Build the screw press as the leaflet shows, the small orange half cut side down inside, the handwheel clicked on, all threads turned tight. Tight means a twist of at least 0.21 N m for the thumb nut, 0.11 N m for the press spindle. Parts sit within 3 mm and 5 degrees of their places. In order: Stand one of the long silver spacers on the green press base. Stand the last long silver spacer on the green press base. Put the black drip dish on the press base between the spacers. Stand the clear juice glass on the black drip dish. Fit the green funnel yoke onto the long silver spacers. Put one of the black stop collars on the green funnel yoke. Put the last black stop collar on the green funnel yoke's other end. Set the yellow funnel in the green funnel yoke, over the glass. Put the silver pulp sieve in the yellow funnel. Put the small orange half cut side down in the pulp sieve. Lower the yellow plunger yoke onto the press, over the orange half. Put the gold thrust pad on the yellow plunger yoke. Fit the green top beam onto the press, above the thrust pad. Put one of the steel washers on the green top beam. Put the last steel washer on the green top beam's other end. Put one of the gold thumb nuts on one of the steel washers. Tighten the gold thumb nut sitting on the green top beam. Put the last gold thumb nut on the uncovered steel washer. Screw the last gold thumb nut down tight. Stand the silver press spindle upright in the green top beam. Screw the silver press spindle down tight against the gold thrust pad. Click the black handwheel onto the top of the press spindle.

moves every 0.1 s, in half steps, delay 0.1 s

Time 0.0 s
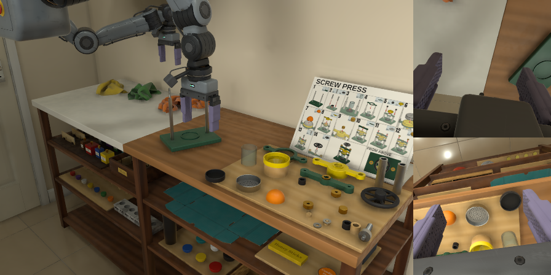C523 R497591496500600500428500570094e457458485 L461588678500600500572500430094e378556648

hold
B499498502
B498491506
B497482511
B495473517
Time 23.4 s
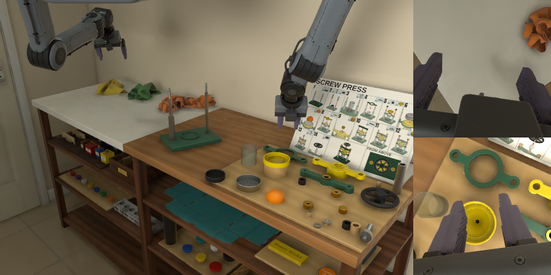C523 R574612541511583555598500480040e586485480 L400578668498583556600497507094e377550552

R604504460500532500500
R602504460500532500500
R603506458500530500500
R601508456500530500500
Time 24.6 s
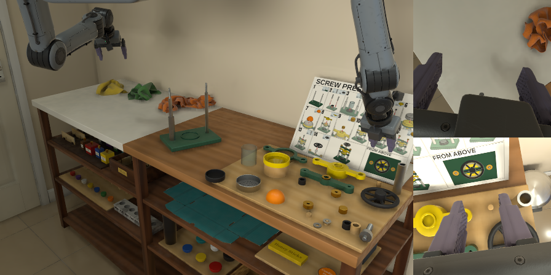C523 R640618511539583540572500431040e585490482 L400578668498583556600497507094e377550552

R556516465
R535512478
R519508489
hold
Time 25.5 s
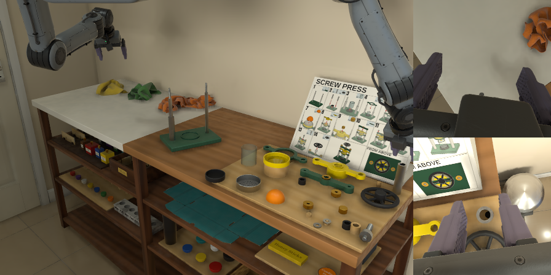C523 R649622505539583540572500431040e581502484 L400578668498583556600497507094e377550552

R498530500
R500526500
R500522500
R500512500
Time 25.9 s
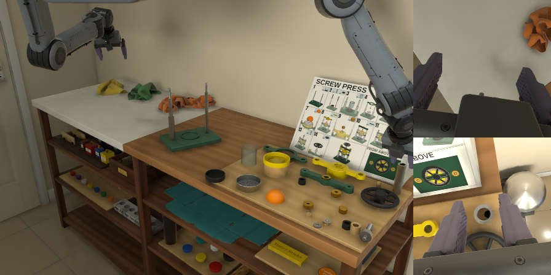C523 R649629505539583540572500431040e577511485 L400578668498583556600498507094e377550552

R500504500
hold
R500500500500500500460
hold
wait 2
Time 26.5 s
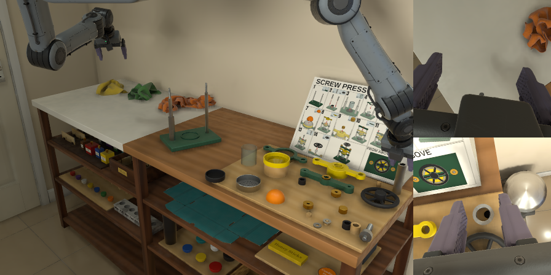C523 R649630505539583540572500431040e577511485 L400578668498583556600497507094e377550552

hold
hold
hold
hold
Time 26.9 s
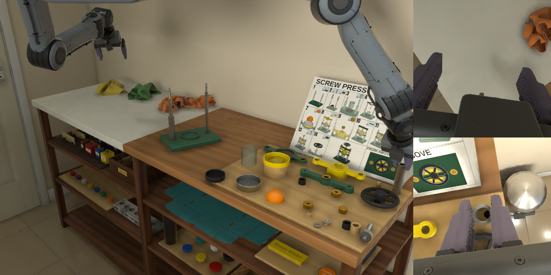C523 R649630505539583540572500431023e577511485 L400578668498583556600497507094e377550552

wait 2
R500476500
R498452502
R489450511500500500500
R469464524
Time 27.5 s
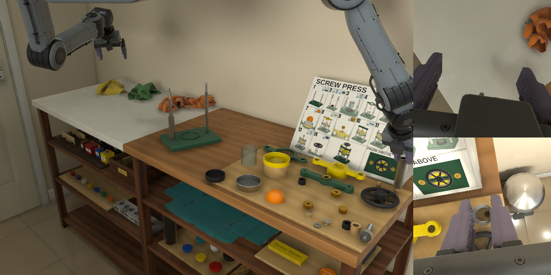C523 R648622506539583540572500430023e582499484 L400578668498583556600497507094e377550552

R446470541
R433464552
R424462560
R420464564
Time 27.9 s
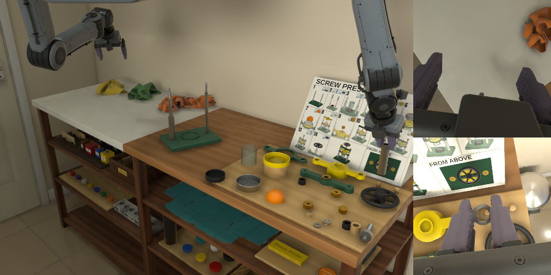C523 R634614517539583540572499430023e586484479 L400578668498583556600497507094e377550552

R420466564
R422466564
R422466564
R420466564
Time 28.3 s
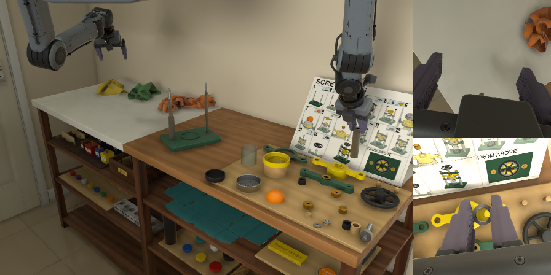C523 R616607531539583540572500430023e586477476 L400578668498583556600497507094e377550552

R422466564
R422466564
R422464564
R422464562
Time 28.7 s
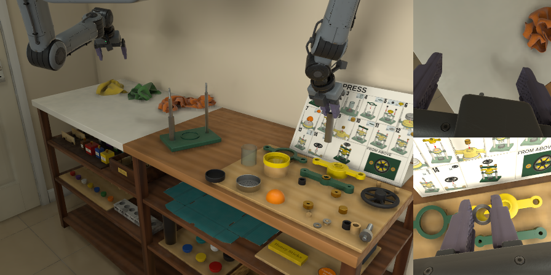C523 R599599545539583540572500430023e586476476 L400578668498583556600498507094e377550552

R424462564
R426460566
R426458566500490500500
R426458568500478500500
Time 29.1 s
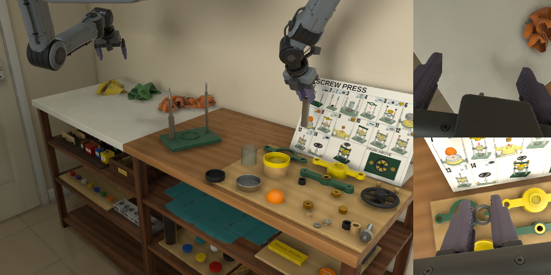C523 R582590559538583541574500433023e587478480 L400578668498583556600498507094e377550552

R424460570500472500500
R422464570500470500500e506510534
R420468570500468502500
R420470572500466502500
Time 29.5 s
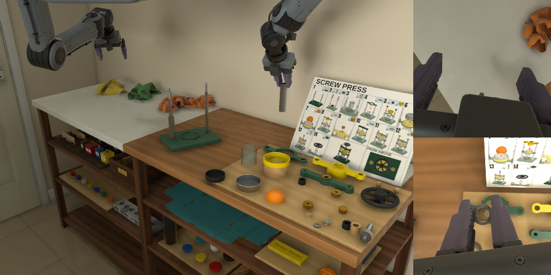C523 R565582574528583549587500451023e587481488 L400578668498583556600498507094e377550552

R416474567500464500500
R416474567500464500500
R416474567500464500500
R416476569500464500500e494514568
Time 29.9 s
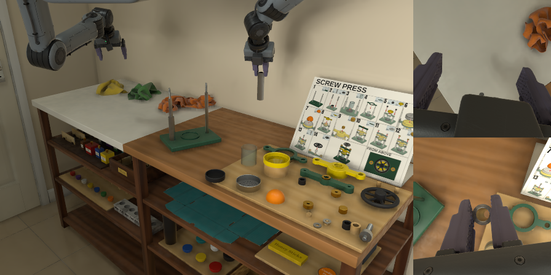C523 R546576589513583554597500477023e587485500 L400578668498583556600498507094e377550552

R414478567500464500500e488514573
R414476567500464502500e484512573
R414478565500464502500e480510575
R414480565500466500500
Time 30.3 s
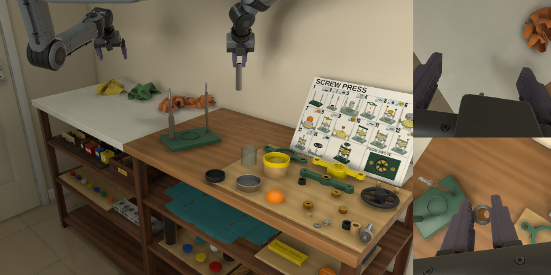C523 R527571604498583556600500504023e583488517 L400578668498583556600498507094e377550552

R414482565500470500500
R414484565500472500500
R420488562500478500500
R429492556502488500500
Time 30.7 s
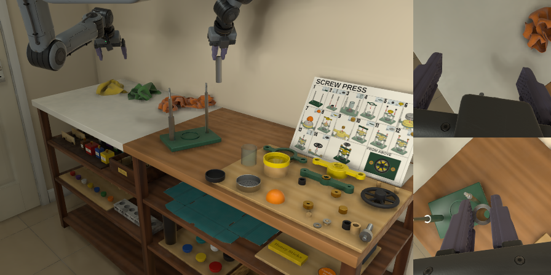C523 R508568618486583554597500525023e575491534 L400578668498583556600498507094e377550552

R448502541
R466510526500498502500
R485508511
R498502502500500500500
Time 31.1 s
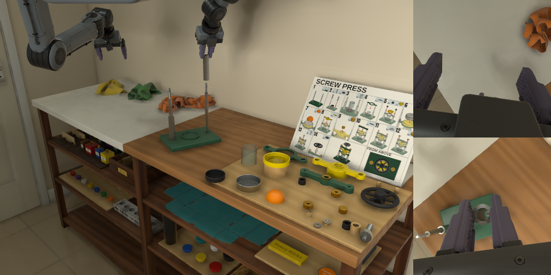C523 R500569624484583554596501527023e570493542 L400578668498583556600498507094e377550552

R500500500
R500500500
R500502500
R500510500
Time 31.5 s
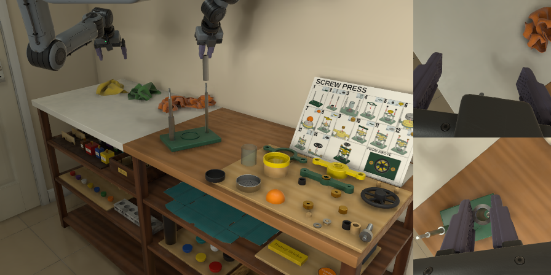C523 R500569624485583554596500527023e570493542 L400578668498583556600497507094e377550552

R500518500
R500522500e498502502
R502524500
R502534500
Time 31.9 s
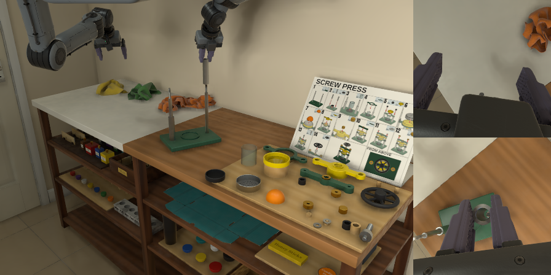C523 R500574625485583554596500527023e569494542 L400578668498583556600497507094e377550552

R500546498
R498540498
R500526500
R502526500
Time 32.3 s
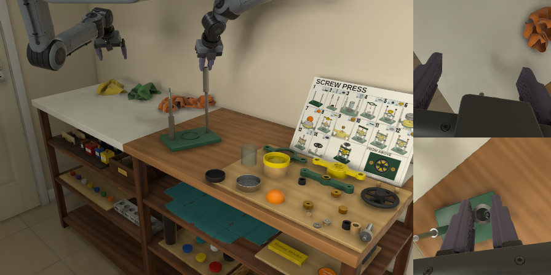C523 R500582624485583554596500527023e567498542 L400578668498583556600498507094e377550552

R500534500
R498548500
R500562500
R500568500
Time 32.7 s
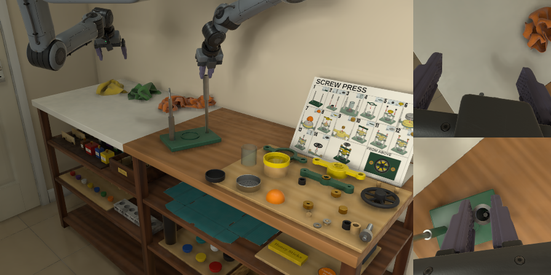C523 R500593624485583553596500527023e565503542 L400578668498583556600498507094e377550552

R500570500
R500568500
R500568498
R500568500
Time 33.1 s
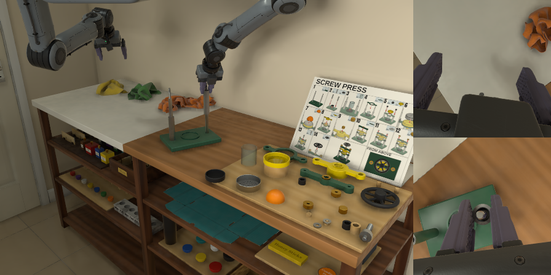C523 R500608624485583554596500527023e560511543 L400578668498583556600498507094e377550552

R500570498
R500566500
R500560500
R500544498
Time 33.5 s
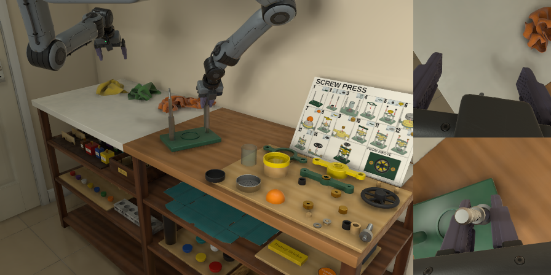C523 R500623624484583554596500527023e553518543 L400578668498583556600498507094e377550552

R500526500
R500512500
hold
hold
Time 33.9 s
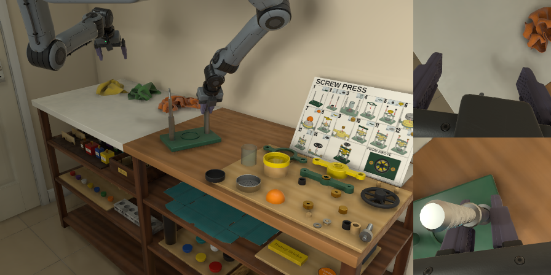C523 R500627624485583554596500527023e551520543 L400578668498583556600497507094e377550552

R500500500498500500513
hold
hold
hold
hold
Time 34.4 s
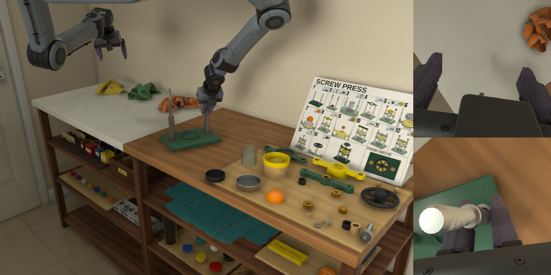C523 R500627624485583553596500527031e551520544 L400578668498583556600497507094e377550552

R500498500
hold
hold
hold
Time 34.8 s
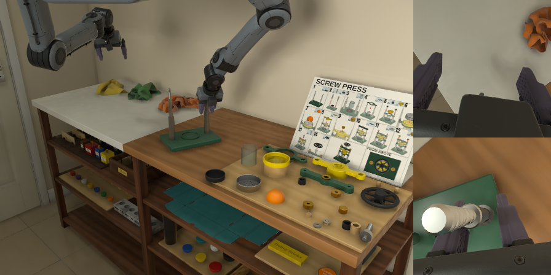C523 R500626624485583553596500527036e551520544 L400578668498583556600497507094e377550552

R500484500
R500466500
R502442500
R502422496e540456496
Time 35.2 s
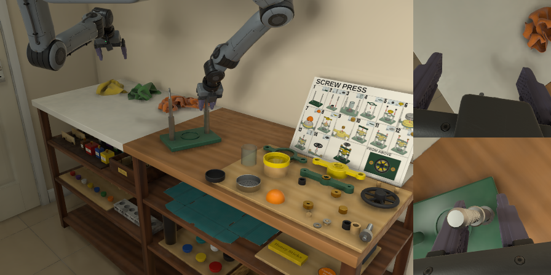C523 R500619624485583553596500527036e555516543 L400578668498583556600497507094e377550552

R502402494e546448493
R505398488e547448487 L500500500
R508408472e545454479
R510428457e544462470
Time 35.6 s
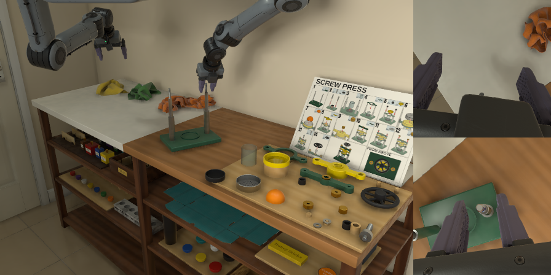C523 R501598621485583553596500527036e566505540 L400578668498583556600497507094e377550552

R512470435496504500500
R511512414492510498540
R506534400488516497540
R500538396484522497540
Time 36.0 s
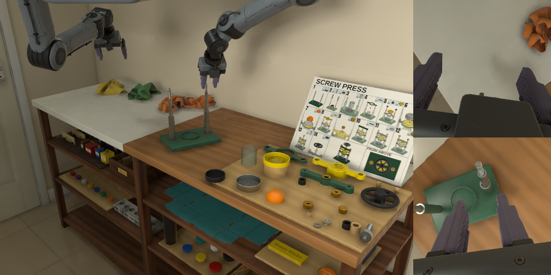C523 R504597603489586550598500520036e572504532 L400578668498583556600497507094e377550552

R496536394482524497540
R494536391480526499540
R498544392478528499534
R500552396478530499500e487530487
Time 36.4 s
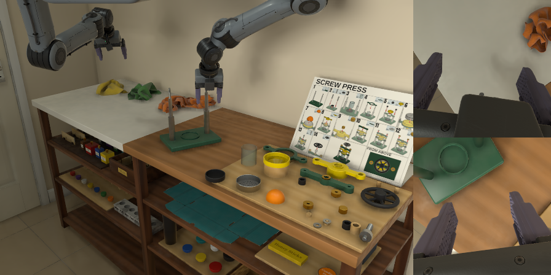C523 R503605579499593538600501500079e571510526 L400578668498583556600497507094e377550552

R502558402478530501500
R505564406476530503500
R509568406476528503500
R509570408478528505500
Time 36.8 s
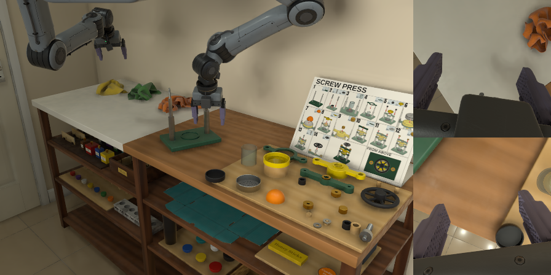C523 R504619558505598521597500478084e569517522 L400578668498583556600498507094e377550552

R509572412480528507500
R511572414482526507500
R511570420484524507500
R510566428486520505500
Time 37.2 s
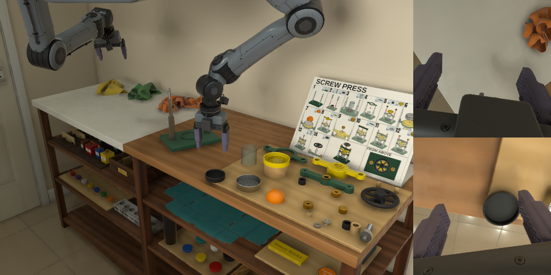C523 R506635539502600506591500458084e567522514 L400578668498583556600497507094e377550552

R507552446490514505500
R504534466494510504500
R503516486
R500504496
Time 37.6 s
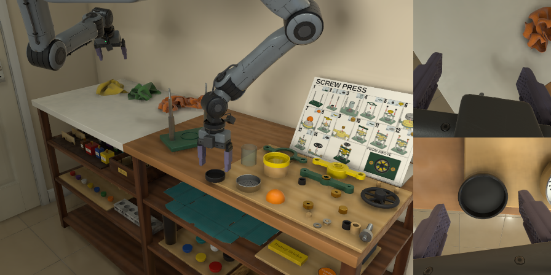C523 R507643531500600500587500451084e566525511 L400578668498583556600497507094e377550552

R500500500
hold
hold
hold
R500516500
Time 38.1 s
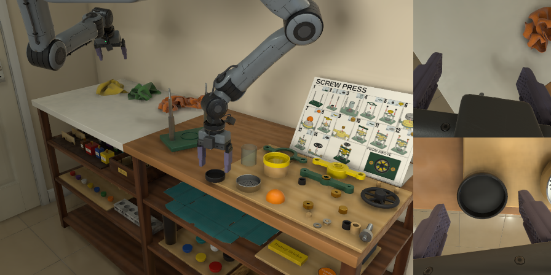C523 R507643531500600500587500451084e566525511 L400578668498583556600497507094e377550552

R502532500
R500536500
R500532500
R500518500
